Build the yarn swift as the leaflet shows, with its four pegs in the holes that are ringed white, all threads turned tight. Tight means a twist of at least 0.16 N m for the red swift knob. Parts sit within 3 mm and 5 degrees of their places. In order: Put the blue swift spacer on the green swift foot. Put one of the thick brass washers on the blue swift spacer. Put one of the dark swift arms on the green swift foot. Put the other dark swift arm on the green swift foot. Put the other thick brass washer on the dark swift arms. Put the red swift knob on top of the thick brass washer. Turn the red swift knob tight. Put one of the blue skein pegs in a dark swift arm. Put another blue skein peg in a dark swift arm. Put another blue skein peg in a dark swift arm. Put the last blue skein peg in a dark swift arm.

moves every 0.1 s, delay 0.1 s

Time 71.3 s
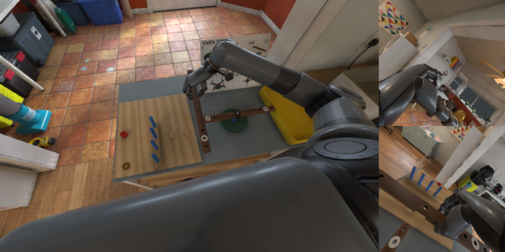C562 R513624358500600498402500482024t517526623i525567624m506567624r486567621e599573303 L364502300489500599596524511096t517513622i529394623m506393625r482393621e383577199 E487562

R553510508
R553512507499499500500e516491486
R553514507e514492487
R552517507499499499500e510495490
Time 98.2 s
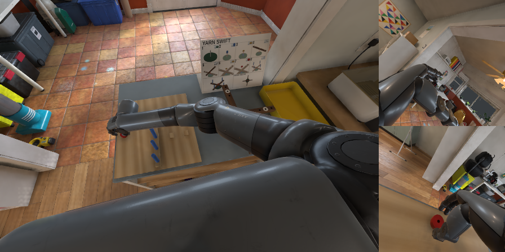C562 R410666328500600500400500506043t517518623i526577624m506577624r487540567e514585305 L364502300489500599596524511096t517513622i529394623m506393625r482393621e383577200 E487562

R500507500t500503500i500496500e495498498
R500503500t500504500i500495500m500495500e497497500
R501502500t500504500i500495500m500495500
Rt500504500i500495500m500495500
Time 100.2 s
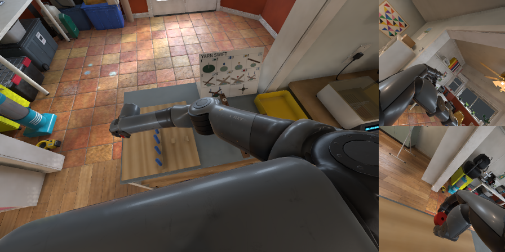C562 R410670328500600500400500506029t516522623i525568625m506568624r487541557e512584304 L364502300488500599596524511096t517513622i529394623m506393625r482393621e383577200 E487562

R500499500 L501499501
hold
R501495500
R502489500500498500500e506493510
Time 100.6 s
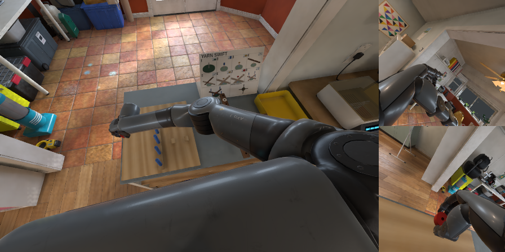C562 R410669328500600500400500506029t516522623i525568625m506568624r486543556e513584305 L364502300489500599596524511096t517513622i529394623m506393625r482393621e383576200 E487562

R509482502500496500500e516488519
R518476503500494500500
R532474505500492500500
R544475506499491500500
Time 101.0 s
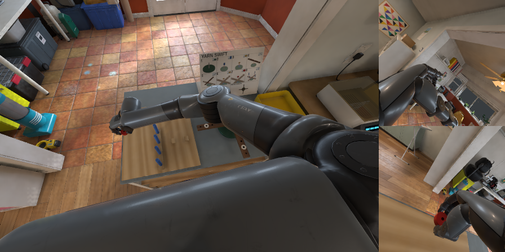C562 R416661329499600501400500499029t516522623i525568625m506568624r486543556e519580312 L364502300489500599596524511096t517513622i529394623m506393625r482393621e383576200 E487562

R552478508499490500500
R555483508500489500500e550481521
R556488508500489499500
R556490509499489499500
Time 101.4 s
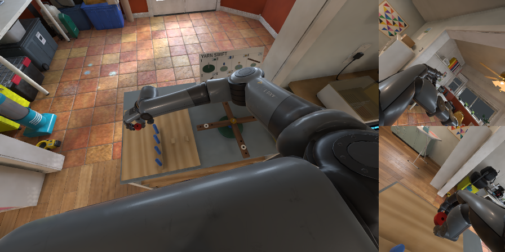C562 R440652333499600501402499483029t516522623i525568625m506568624r486543556e545571324 L364502300489500599596524511096t517513622i529394623m506393625r482393621e383576199 E487562

R557493509499488499500
R558495508499488499500
R558496508499489499500
R557497509499489499500e540490494
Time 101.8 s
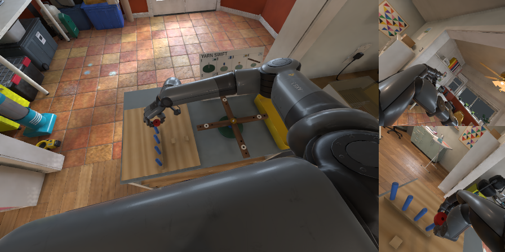C562 R464649337499600500406500467029t516522623i525568625m506568624r486543556e565567324 L364502300489500599596524511096t517513622i529394623m506393625r482393621e383576200 E487562

R557499509500489499500e537490492
R558500509500489500500e535492490
R559501509499489500500
R558502509499489499500
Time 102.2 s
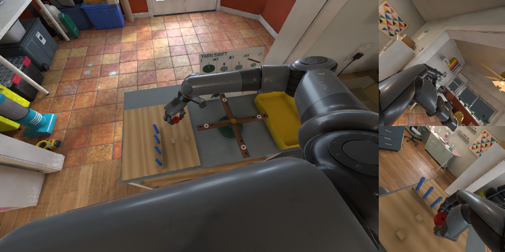C562 R486649340499600501411500454029t516522623i525568625m506568624r486543556e578564321 L364502300489500599596524511096t517513622i529394623m506393625r482393621e383577200 E487562

R558503509499489499500
R558504509500489499500e523493488
R557504508500489499500e520492489
R557505509500489499500e518494489
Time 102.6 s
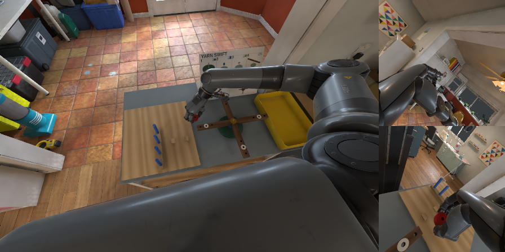C562 R510650344500600501420500440029t516522623i525568625m506568624r486543556e590562316 L364502300489500599596524511096t517513622i529394623m506393625r482393621e383577199 E487562

R558507509499489500500e516497489
R557507509499489500500e512497491
R557509509500489499500
R556510509500489499500
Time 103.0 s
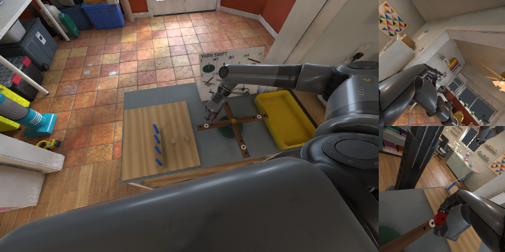C562 R534653348499600500430499428029t516522623i525568625m506568624r486543556e597560311 L364502300489500599596524511096t517513622i529394623m506393625r482393621e383577200 E487562

R556513508500489499500
R554514509500490499500
R545517507500493499500e499506500
R534519506500496499500e496507502
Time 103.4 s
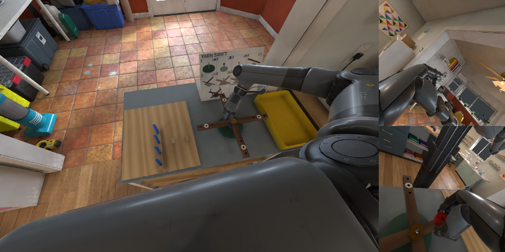C562 R560659351500600500443500418029t516522623i525568625m506568624r486543556e599562308 L364502300489500599596524511096t517513622i529394623m506393625r482393621e383577200 E487562

R520517503500498499500
R507513501500499500500
R501508500
hold
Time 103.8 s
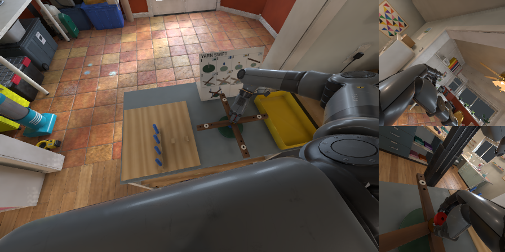C562 R565665352500600499445499417029t516522623i525568625m506568624r486543556e598565309 L364502300489500599596524511096t517513622i529394623m506393625r482393621e383576200 E487562

hold
R500500500
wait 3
Re502506496
Re504515490
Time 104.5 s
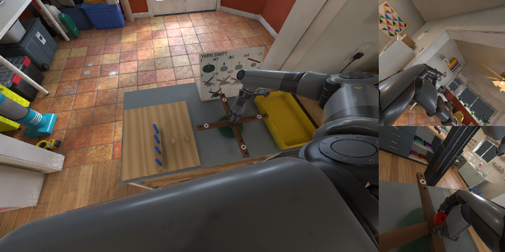C562 R565665352500600500445500417029t516522623i525568625m506568624r486543556e598565309 L364502300489500599596524511096t517513622i529394623m506393625r482393621e383576200 E487562

Re504521487
R501500500e503522486
Re501523487
Re499524486
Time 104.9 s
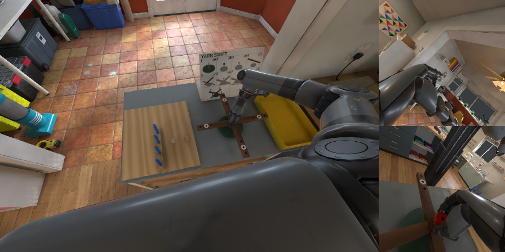C562 R565665352500600500445500417029t516522623i525568625m506568624r486543556e599573304 L364502300489500599596524511096t517513622i529394623m506393625r482393621e383577200 E487562

Re497525486
R500500500e495525487
Re493525487
Re490526487
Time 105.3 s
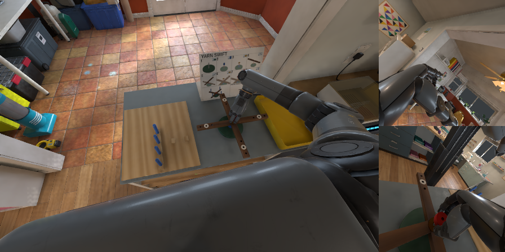C562 R565665352500600499445499417029t516522623i525568625m506568624r486543556e598583298 L364502300489500599596524511096t517513622i529394623m506393625r482393621e383576199 E487562

R501500500501500499500e487526488
Re484525489
Re481524491
Re483519494
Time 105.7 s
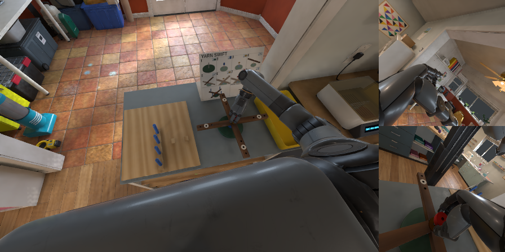C562 R565665352500600500445500417029t516522623i525568625m506568624r486543556e591597292 L364502300489500599596524511096t517513622i529394623m506393625r482393621e383577200 E487562

R500500500
hold
hold
hold
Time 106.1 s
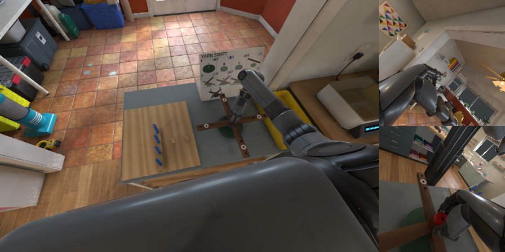C562 R565665352500600500445500417029t516522623i525568625m506568624r486543556e589599291 L364502300489500599596524511096t517513622i529394623m506393625r482393621e383577200 E487562

R499501501
R498503501e500498504
R499504501e502496504
R500504501e503496504
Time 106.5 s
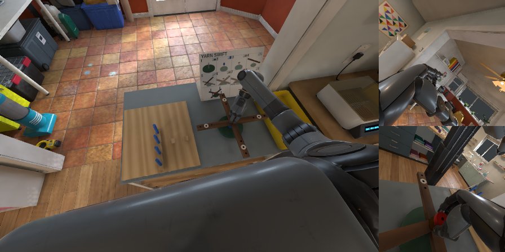C562 R565666353501600500445500417029t516522623i525568625m506568624r486543556e589598292 L364502300489500599596524511096t517513622i529394623m506393625r482393621e383577200 E487562

R500505500500500500500
R500505500
R500505500
R499505500
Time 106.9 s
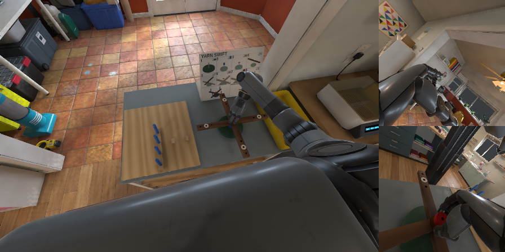C562 R565668353501600500445500417029t516522623i525568625m506568624r486543556e588598293 L364502300489500599596524511096t517513622i529394623m506393625r482393621e383576200 E487562

hold
hold
hold
hold
R499502500500525501500t502518496i499492498m500493498
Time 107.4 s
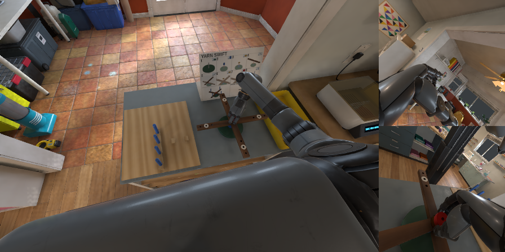C562 R565669353501600500445501417029t516522623i525568624m506568624r486543556e588598293 L364502300489500599596524511096t517513622i529394623m506393625r482393621e383576200 E487562

R499502500500550501500t502516496
R500502500500560501500t502515497i500493498m500494498
R500502500500562501500t501514497
R500501500500562501500
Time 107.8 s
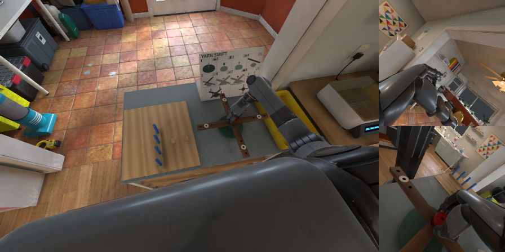C562 R564669353501600500409501460029t517522623i525568624m506568624r486543556e593602282 L364502300489500599596524511096t517513622i529394623m506393625r482393621e383576200 E487562

R501501501500561501500i500494499m500495499
R501502501500562501500t502513498e484520442
R501502500500562501500
R502502500500562500500e454523452
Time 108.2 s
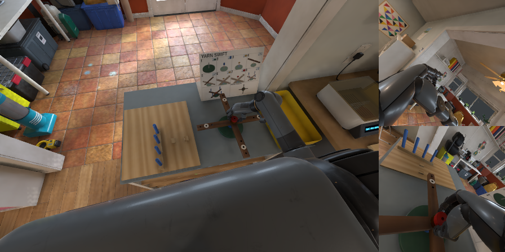C562 R564669353500600499411500546030t517522623i525569624m506568624r486543556e592610258 L364502300489499599596524511096t517513622i529394623m506393625r482393621e383576200 E487562

R502503501500561500500t501512498m500494498
R503503500501559500500
R503503499500558499500
R503504499499556499500e442507496
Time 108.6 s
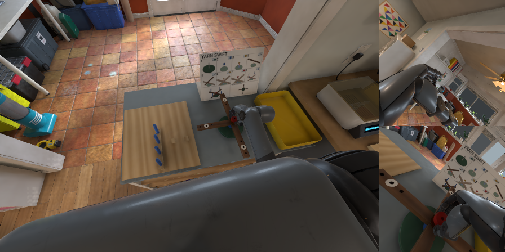C562 R564669354499600500490499599030t517522624i526569625m506568624r486543556e560620241 L364502300488500599596524511096t517513622i529394623m506393625r482393621e383577200 E487562

R502504499499555499500e474502504
R502504499499556500500e495502513
R502504499500558500500e505502526
R502504499499560499500e511502538
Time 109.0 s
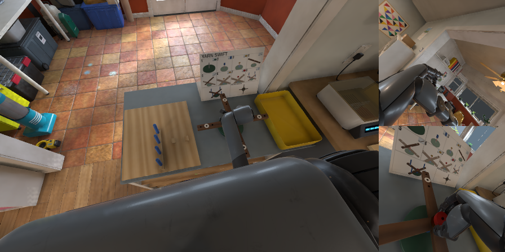C562 R564669354499600500557501582030t517522624i526569625m506568624r486543556e553621244 L364502300489500599596524511096t517513622i529394623m506393625r482393621e383576200 E487562

R502504498499561499500e512499549
R503504498499562500500e498496553
R503503498499562500500e477493553
R502503498498549500500t500506499i500497500m500498500
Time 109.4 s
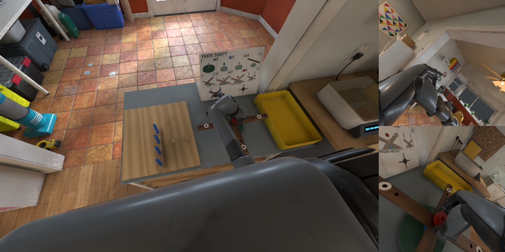C562 R565669354500600502600500497030t517521624i525568624m506567624r486543556e552620267 L364502300489500599596524511096t517513622i529394623m506393625r482393621e383577200 E487562

R501503498498525500500t500501500i500501500m500501500
Rt501500500i500502500m500502500
Rt501499500i500503500m500502500
Rt501499500i500503500m500503500
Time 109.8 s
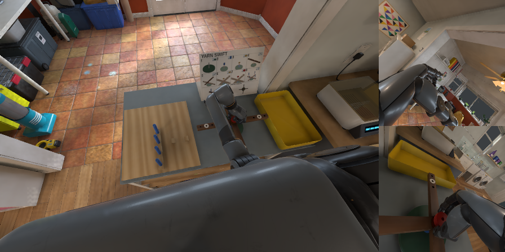C562 R565669353500600500594500465033t516519624i526569625m506569624r486543556e548618272 L364502300489500599596524511096t517513622i529394623m506393625r482393621e383576199 E487562

Rt500499500i500503500m500503500
Rt500495500i501508500m500508500r500499504
Rt500495499r500497506
Rm500506500r500497507
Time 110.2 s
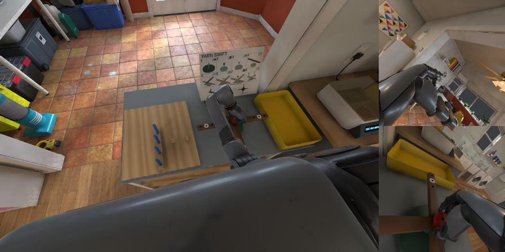C562 R565670353500600500594500465042t517516624i526575625m506575624r487542558e548618272 L364502300489500599596524511096t517513622i529394623m506393625r482393621e383576200 E487562

Rt500500499r500499506
Rt500501500r500500504
Rr500500503
hold
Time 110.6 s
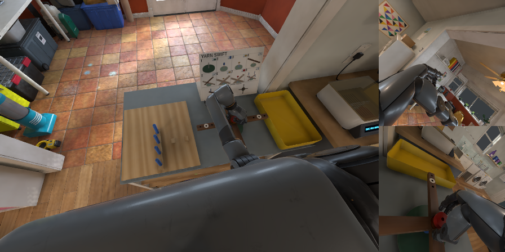C562 R565670353500600500594500465048t517514623i526579625m506579624r487540565e548618273 L364502300489500599596524511096t517513622i529394623m506393625r482393621e383576200 E487562

Rr500500501
hold
R500500500500487500500
R500499501500463500500e526507470
R500499501501446500500e546506458
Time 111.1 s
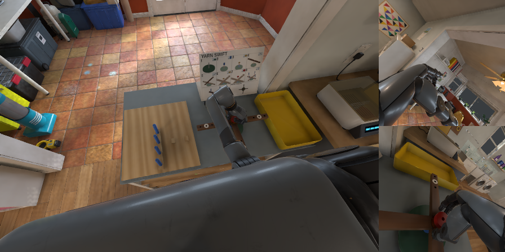C562 R565670353500600500599500489048t517514623i526579625m506579624r487540567e553619267 L364502300489500599596524511096t517513622i529394623m506393625r482393621e383576199 E487562

R499500500501440500500
R499500500500439500500e557493459
R498500500500439500500
R498500501501439500500e563476473
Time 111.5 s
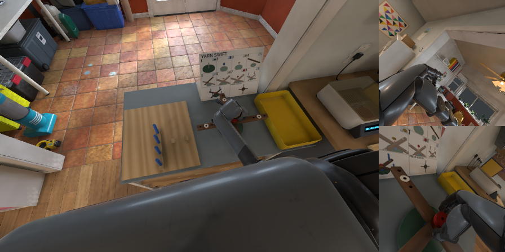C562 R564670354501600499571500570048t517514623i526579625m506579624r487540567e576617251 L364502300489499599596524511096t517513622i529394623m506393625r482393621e383577200 E487562

R498499501501439501500
R499498500501439501500
R499499499501440501500e568446516
R499499499500445501500
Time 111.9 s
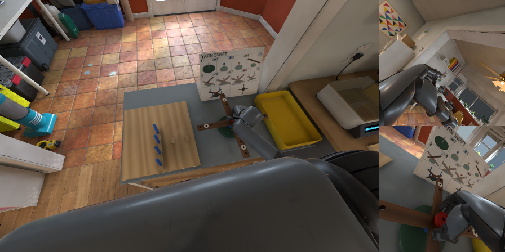C562 R564670354501600500501500600048t517514623i526579625m506579624r487540567e596607248 L364502300489499599596524511096t517513622i529394623m506393625r482393621e383577200 E487562

R500499500500456502500
R500499501500463502500
R499499500500466501500
R501498500500470500500
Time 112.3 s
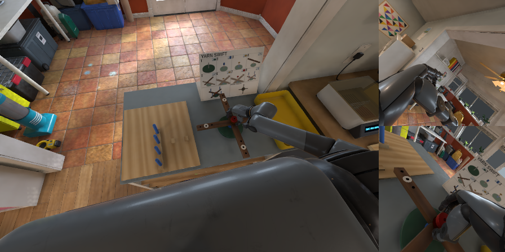C562 R563670353500600500436500577048t517514623i526579625m506579624r487540567e618576269 L364502300489500599596524511096t517513622i529394623m506393625r482393621e383577199 E487562

R505498501500476500500e501460540
R505498501500478500500e497479526
R501498500499478500500e496499511
R499498500499477500500e495515502
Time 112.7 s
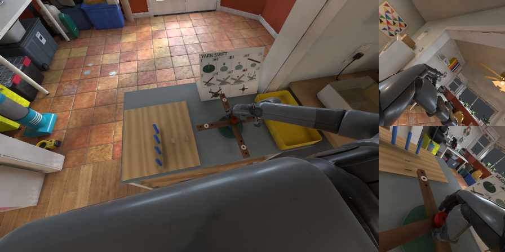C562 R565670353501600501416500554048t517514623i526579625m506579624r487540567e618565280 L364502300489500599596524511096t517513622i529394623m506393625r482393621e383576199 E487562

R500499500499469500500e490528501
R501499500500456500500
R500499500500446501500
R499499502500441500500
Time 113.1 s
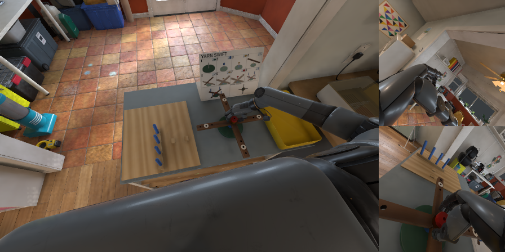C562 R565670353500600501400500492048t517514623i526579625m506579624r487540567e611577285 L364502300489500599596524511096t517513622i529394623m506393625r482393621e383577200 E487562

R499499501499439499500
R499499501499439499500
R499499501499451499500t500505500i500495500m500495500e471503531
R500498501500473499500
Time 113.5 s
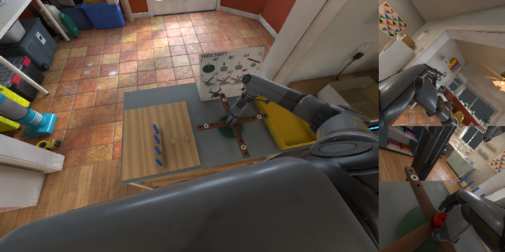C562 R564670352499600500439499421046t517515623i526578625m506578624r487540567e598582299 L364502300488500599596524511096t517513622i529394623m506393625r482393621e383576199 E487562

Ri500495500
Rt500499500i500495500m500495500
Ri500495500
Ri500495500m500496500
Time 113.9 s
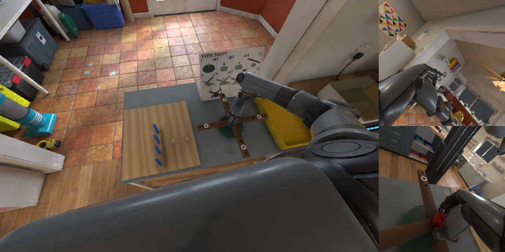C562 R564669353499600500445500417038t517517623i526571625m506571624r487540567e597581301 L364502300489500599596524511096t517513622i529394623m506393625r482393621e382576200 E487562

Ri500495500m500496500
Ri500495500m500496500
R500500500i500495500m500496500
Ri500500499m500496500
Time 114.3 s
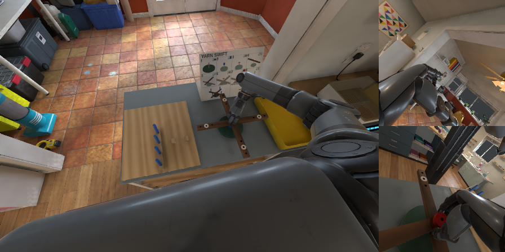C562 R565669353500600500445500417035t517516623i525567625m506567624r487540567e597581301 L364502300489500599596524511096t517513622i529394623m506393625r482393621e383576200 E487562

Rm500495500
Rt500504500i500497499m500499500
Rt500509499i499494499m500498498r500500498
Rt501513499i499492499m500496498r500500497
R501500500500511500500t501509499i499494499m500496498
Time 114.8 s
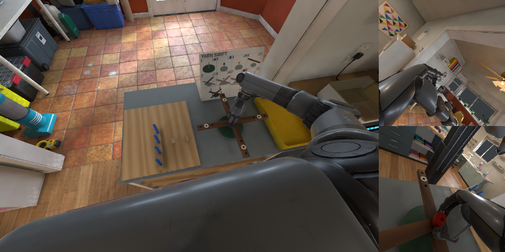C562 R565669353500600500445500417032t517518623i525566624m506566624r487540566e597581301 L364502300489500599596524511096t517513622i529394623m506393625r482393621e383576200 E487562

R500501500500534500500r500500497
R500501500500553500500r500500497
R501501500499560500500t501509499i499493499e533488463
R502501500499559501500t502511499m500496499r500500497
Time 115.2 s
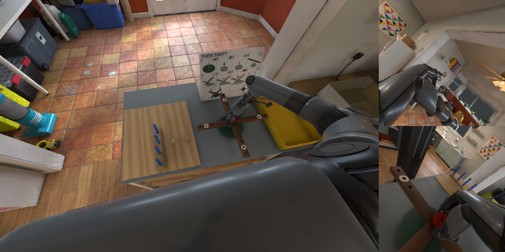C562 R564669353501600500405501468031t516518623i525566625m506566624r487540562e607579290 L364502300489500599596524511096t517513622i529394623m506393625r482393621e383577200 E487562

R502501500500556501500t502511498i499493498
R501501500500552500500m500495499r500500497
R501501499500542500500t503510498m500494498r500501498
R501501499501532501500
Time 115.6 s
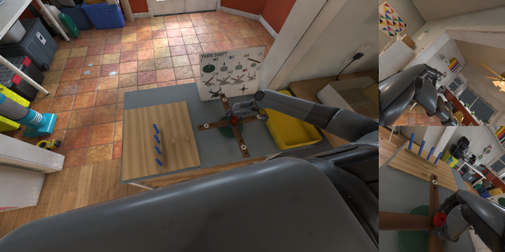C562 R565669353501600499409501541030t516519623i525566625m506566624r487540558e617571279 L364502300489500599596524511096t517513622i529394623m506393625r482393621e383577200 E487562

R501502499501527501500
R499501498500526501500i499492498r500501499e503512477
R498501498500529501500e496540458
R499501498500533500500
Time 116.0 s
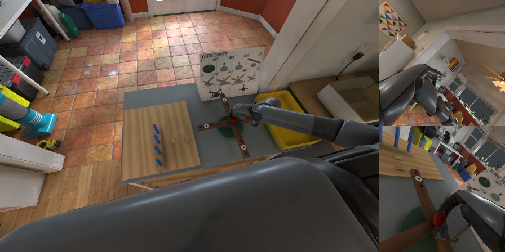C562 R564670353500600500428500570030t516519623i525565624m506566624r487542558e618572274 L364502300489500599596524511096t517513622i529394623m506393625r482393621e383577199 E487562

R501501498500537500500
R501501499500541499500
R501501499500549499500
R501501499500556499500
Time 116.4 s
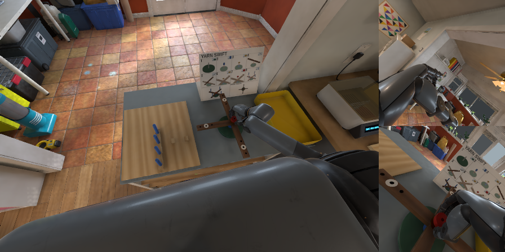C562 R564670354499600500486500599030t516519623i525565625m506566624r487542557e603601250 L364502300489500599596524511096t517513622i529394623m506393625r482393621e383576200 E487562

R501501499500561499500
R500501499500562499500e426538502
R499501499499561500500
R498502498499561500500e450515533
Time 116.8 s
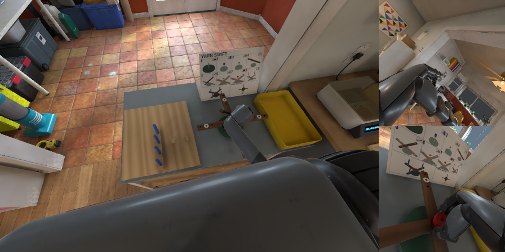C562 R565670354499600501568500573030t517519623i525565625m506566624r487542557e573618249 L364502300488500599596524511096t517513622i529394623m506393625r482393621e383576200 E487562

R497502498499561500500m500496499r500501499e471505545
R497501499499562499500e474500551
R497501499498562500500
R496500500498553500500t502507499i500495499m500497499
